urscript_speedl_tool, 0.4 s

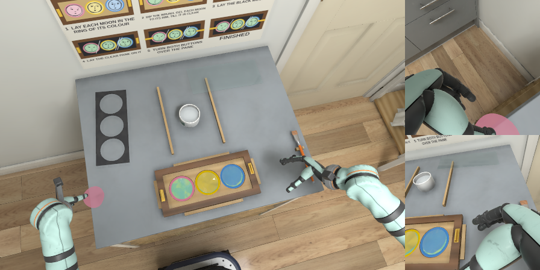R 294 836 206, -74 63 -23, 5 39 92, 81, tips 13 -10 103, 18 89 104, 3 90 105. L -324 956 151, 43 78 45, 82 -54 16, 29, tips 13 -11 105, 12 -67 105, 5 -37 62. Base. Camera 980, 6 93 36, 100 -6 0

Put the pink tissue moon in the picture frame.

speedl(in_tool([0.000, 0.000, 0.000, 0.00, 0.00, 0.00]), a=5) # right
rq_move(0) # right
set_thumb([0.000, 0.000, 0.000]) # right
set_index([0.000, 0.000, 0.000]) # right
set_middle([0.000, 0.000, 0.000]) # right
speedl(in_tool([-0.006, 0.001, 0.005, -0.59, 0.14, -0.28]), a=5) # left
rq_move(155) # left
set_thumb([0.000, 0.000, 0.000]) # left
set_index([0.000, 0.000, 0.000]) # left
set_middle([0.000, 0.000, 0.000]) # left
set_base([0.000, 0.000, 0.000])
